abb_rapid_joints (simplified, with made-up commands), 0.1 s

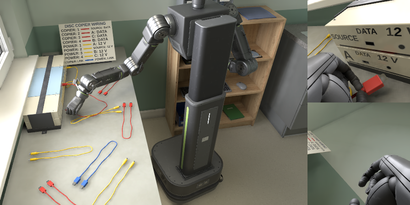R joints -44 7 -6 129 -54 22 42, 337 -104 936, 83 27 -49, 37 40 84, 12, tips 14 22 90, 14 57 91, 5 36 62, -8 33 56, -18 33 50. L joints 27 12 103 93 -25 -57 25, 117 706 831, 27 21 -94, 61 -79 0, 0, tips 15 -30 91, 16 -43 92, 6 -37 54, -9 -34 49, -18 -34 44. Torso joints 783. Base. Camera -1084 809 1783, 71 -35 -62, -44 -90 1
T_ROB_R: MoveAbsJ [-44.3,7.4,-5.7,128.6,-54.1,22.2,41.9], v10, fine, tool0;
T_ROB_R: g_MoveTo 12.2;
T_ROB_R: Set_thumb [14.3,21.9,90.3];
T_ROB_R: Set_index [14.2,57.0,91.5];
T_ROB_R: Set_middle [5.4,36.4,62.3];
T_ROB_R: Set_ring [-8.3,33.4,55.6];
T_ROB_R: Set_little [-18.0,32.6,50.1];
T_ROB_L: MoveAbsJ [27.1,12.2,102.6,93.4,-25.0,-56.5,24.8], v10, fine, tool0;
T_ROB_L: g_MoveTo 0.0;
T_ROB_L: Set_thumb [14.8,-30.1,90.6];
T_ROB_L: Set_index [15.9,-43.1,91.8];
T_ROB_L: Set_middle [5.6,-36.7,54.3];
T_ROB_L: Set_ring [-8.5,-34.2,49.3];
T_ROB_L: Set_little [-18.2,-33.8,44.2];
Set_torso [783.3];
Set_base [0.0,0.0,0.0];

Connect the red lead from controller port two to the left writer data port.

T_ROB_R: g_MoveTo 12.7;
T_ROB_R: Set_thumb [14.3,21.8,90.3];
T_ROB_R: Set_index [14.2,57.1,91.0];
T_ROB_R: Set_middle [5.4,36.1,62.8];
T_ROB_R: Set_little [-17.9,32.6,50.2];
T_ROB_L: MoveAbsJ [27.7,12.3,102.6,93.7,-26.2,-56.6,25.7], v30, fine, tool0;
T_ROB_L: Set_thumb [15.9,-38.5,86.4];
T_ROB_L: Set_index [18.0,-35.1,86.6];
T_ROB_L: Set_middle [5.6,-36.6,53.5];
T_ROB_L: Set_ring [-8.6,-35.0,47.8];
T_ROB_L: Set_little [-18.1,-34.6,43.1];
